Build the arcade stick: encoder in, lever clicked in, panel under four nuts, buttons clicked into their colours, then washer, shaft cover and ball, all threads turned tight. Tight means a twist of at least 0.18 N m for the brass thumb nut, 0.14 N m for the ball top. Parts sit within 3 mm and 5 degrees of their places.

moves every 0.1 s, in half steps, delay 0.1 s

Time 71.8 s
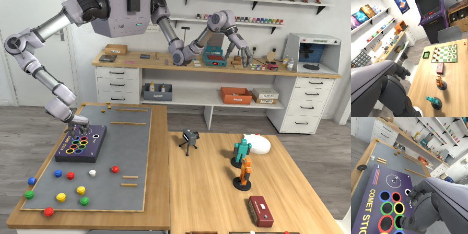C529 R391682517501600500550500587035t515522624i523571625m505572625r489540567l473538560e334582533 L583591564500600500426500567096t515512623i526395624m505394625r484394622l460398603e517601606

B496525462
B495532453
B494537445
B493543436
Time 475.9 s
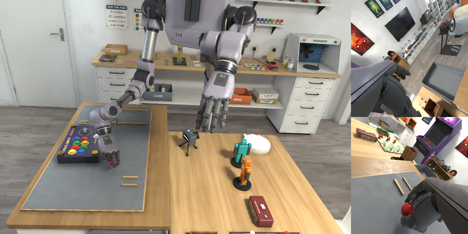C529 R438693488500600500552500414028t515525624i522567626m505568625r489540559l473538554e465624572 L529591413500600500541500591096t515512623i526395624m505394625r484394622l460398603e549601488

R439446574500506500500
R438464578501506498500
R432478583501508498500r500501499l500501498
R431488584500508500500
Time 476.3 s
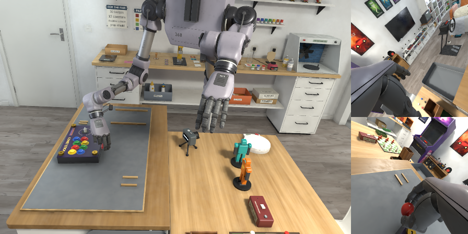C529 R426684502500600500548500412028t514525624i522567626m505568625r488541557l473539553e457624586 L529591413500600500541500591096t515512623i526395624m505394625r484394622l460398603e549601488

R431490584500506500500
R431490586500506500500
R429492586500508500500
R431492584500508500500
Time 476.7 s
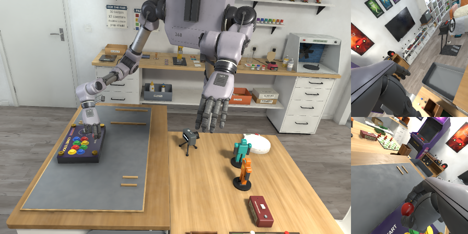C529 R408682523500600500542500409028t514525624i522567626m505568625r488542556l472539551e438614610 L529592413500600500541500591096t515512623i526395624m505394625r484394622l460398603e549601488

R431490584500506500500
R431490584500506500500
R435492579500506500500
R446492566500506500500
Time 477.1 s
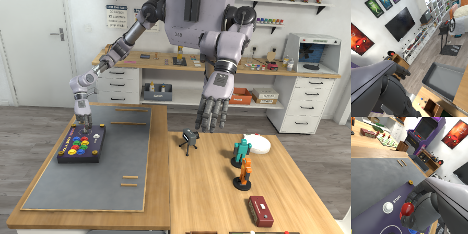C529 R395680539500600500538500408028t514525624i522567626m505568625r488542556l472539551e427602621 L529592413500600500541500591096t515512623i526395624m505394625r484394622l460398603e549601488

R463494547
R482498523
hold
R500500500
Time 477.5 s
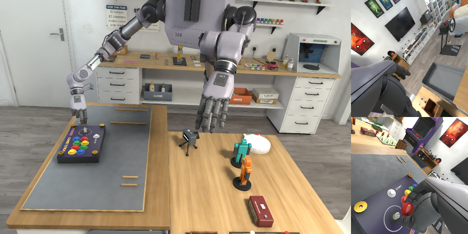C529 R388679548500600500537500407028t514525624i522567626m505568625r488542556l472539551e419592626 L529592413500600500541500591096t515512623i526395624m505394625r484394622l460398603e549601488

hold
hold
R504520501
R506538502
R506538502
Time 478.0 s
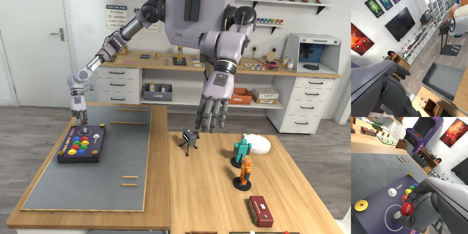C529 R389683548500600500537500407028t514525624i522567626m505568625r488542556l472539551e422596625 L529592413500600500541500591096t515512623i526395624m505394625r484394622l460398603e549601488

R502530501
R500516500
hold
hold
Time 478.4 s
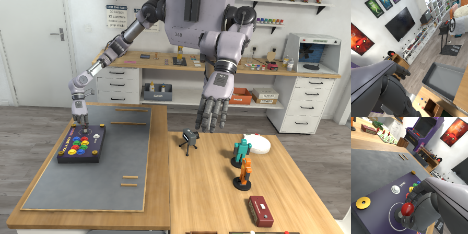C529 R389687548500600500537500407028t514525624i522567626m505568625r488542556l472539551e424599623 L529592413500600500541500591096t515512623i526395624m505394625r484394622l460398603e549601488

Rt502511498m500496499r500501499l500501500
R500502500500504500500t502509498i500494498
R500502500500522500500i500495498m500497499
R501502503502544501500t501508499i500495499
R501502503502562501500r500500501
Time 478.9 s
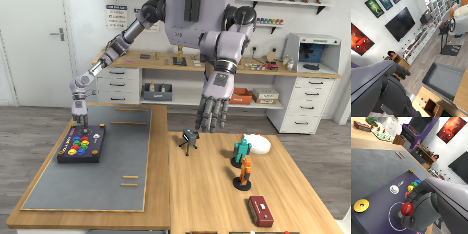C529 R389687548500600500521500402028t515525624i522567625m505569625r488543555l472540551e426598626 L529591413500600500541500591096t515512623i526395624m505394625r484394622l460398603e549601488

R502502501500574500500t501507499
R502502501500580500500i500495499
R502502501498580499500t501506499l500499501
R502502501497580501500r500499501
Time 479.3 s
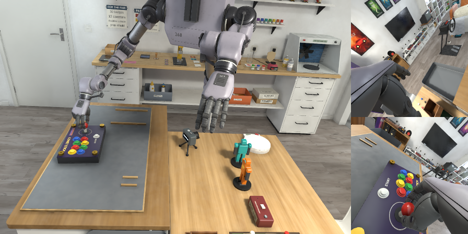C529 R389687548501600500465501406028t514525624i522568626m505569625r488543556l472540551e438604631 L529591413500600500541500591096t515512623i526395624m505394625r484394622l460398603e549601488

R502502501499586502500
R502502501502594501500
R500502500502598501500
R500502500501604503500
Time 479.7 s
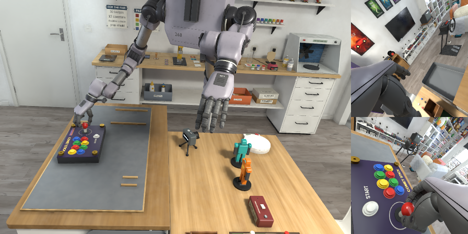C529 R389687547501600500414501449028t514525624i522568626m505569625r488542557l472539552e452614626 L529591413500600500541500591096t515512623i526395624m505394625r484394622l460398603e549601488

R500502500501604503500
R500502500502606501500
R499502502502602501500
R502502501502604501500
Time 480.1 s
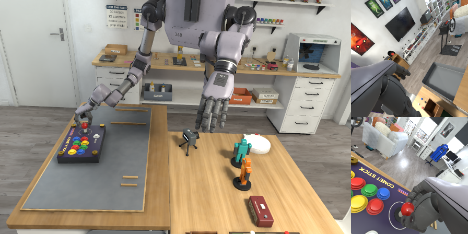C529 R389687547500600499403500523028t514525624i522568626m505569625r488542557l472539552e460622608 L529591413500600500541500591096t515512623i526395624m505394625r484394622l460398603e549601488

R502502501502604501500
R502502501503604499500
R502500501503606499500
R501500503503604499500
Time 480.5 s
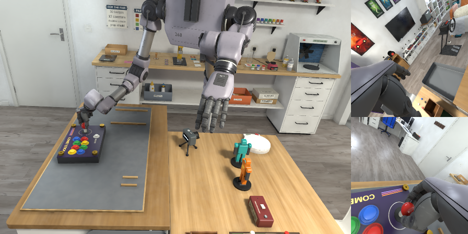C529 R389687547500600499439500579028t515525624i522568626m505569625r488542557l472539552e457624593 L529591413500600500541500591096t515512623i526395624m505394625r484394622l460398603e549601488

R502502501501602498500
R502500501501602498500
R502500501501586498500
R502500501501568498500
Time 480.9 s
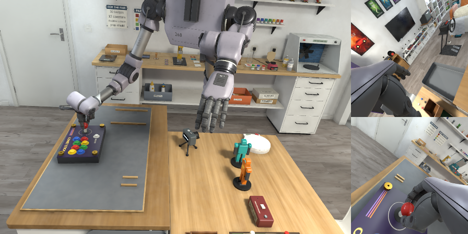C529 R388687548499600500516500599028t515525624i522567626m505569625r488542557l472539552e443618575 L529592413500600500541500591096t515512623i526395624m505394625r484394622l460398603e549601488

R502500501501540498500
hold
hold
Rt500506499i500496499m500498500
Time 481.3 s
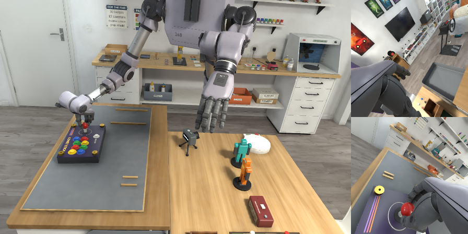C529 R388687548500600500533500594029t515524625i522567626m505569625r488542557l472539552e440617574 L529592413500600500541500591096t515512623i526395624m505394625r484394622l460398603e549601488

Rt500503500i500498500m500499500
R502500501500498500500t500499500i500501500m500500499
R503500499500490500500m500501500
R501502498500452500500t500499500i500501500m500501500
R500502500500412500500i500501500m500501500
R502500501500394500500t500498500i500502500m500502500
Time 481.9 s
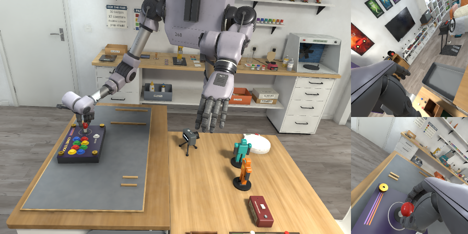C529 R389687548500600500510500599032t515523625i522570626m505570625r488542557l472539552e442618575 L529591413500600500541500591096t515512623i526395624m505394625r484394622l460398603e549601488

R500500500499390502500t500497500i500503500m500504500
R500500500499390502500i500504500m500502500r500500501l500500501
R502500501499390502500m500501500r500499504l500499504
R500498500499388502500i500501499r500499505l500498505
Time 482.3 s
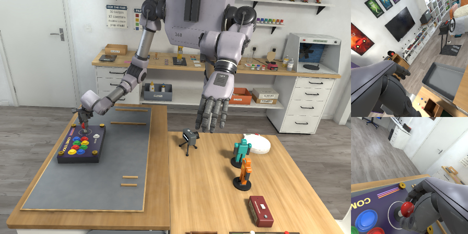C529 R389687548501600500435501576038t515520625i523573626m505573625r488542558l472539553e455623588 L529591413500600500541500591096t515512623i526395624m505394625r484394622l460398603e549601488

R500498500499388502500r500499505l500499504
R500498500499388502500r500499504l500499503
R499498502497390501500r500499503l500500502
R500498500497388501500l500500502
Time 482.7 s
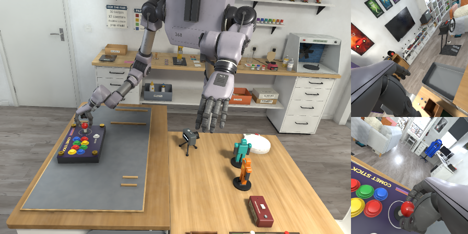C529 R389688548501600501400501504038t515520625i523573625m505573625r489540564l473538558e460622610 L529592413500600500541500591096t515512623i526395624m505394625r484394622l460398603e549601488

R500498500497388501500r500500501
R500498500498394499500
R498496499498400499500
R498496499498410499500
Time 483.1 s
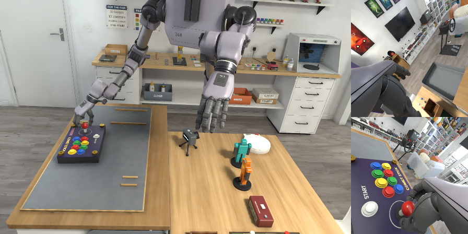C529 R389688548500600501427501432038t515520625i523573625m505573625r489540566l473538560e450612627 L529592413500600500541500591096t515512623i526395624m505394625r484394622l460398603e549601488

R497496501498414499500
R497498501498418499500
R498498499498420499500
R499496497498418499500
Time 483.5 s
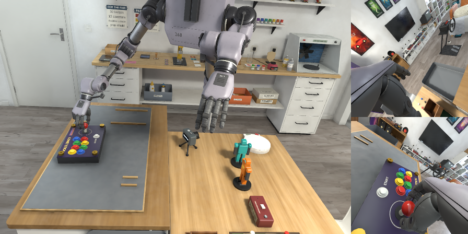C529 R389688548500600501481501402038t515520625i523573625m505573625r489540566l473538560e436603631 L529592413500600500541500591096t515512623i526395624m505394625r484394622l460398603e549601488

R499496497500412500500
R498496499500404500500
R499496497499394497500
R497496497499390497500
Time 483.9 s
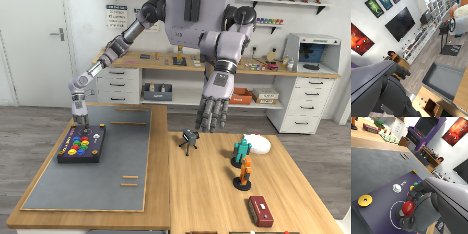C529 R389688548499600500556501417038t515520625i523573625m505573625r489540566l473538560e423601617 L529592413500600500541500591096t515512623i526395624m505394625r484394622l460398603e549601488

R499498497501390498500
R501498498501388498500
R501498498501390498500
R501498498502390501500
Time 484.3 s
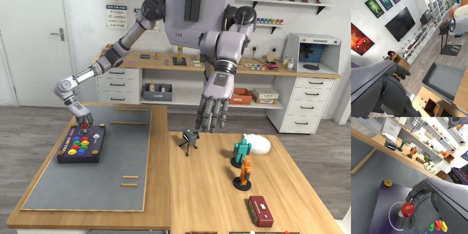C529 R389687548500600499596500474038t515520625i523573625m505573625r489540566l473538560e422606598 L529591413500600500541500591096t515512623i526395624m505394625r484394622l460398603e549601488

R501498498502388501500
R499498497502386501500
R499498497504404501500
R501498498504444501500
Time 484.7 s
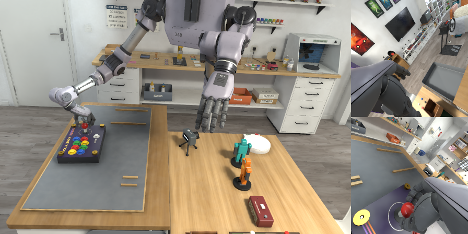C529 R389687548501600499585500552038t515520625i523573625m505573625r489540566l473538560e428610578 L529592413500600500541500591096t515512623i526395624m505394625r484394622l460398603e549601488

R500500500502480501500
hold
hold
R498500499t500504499i500498500m500498500
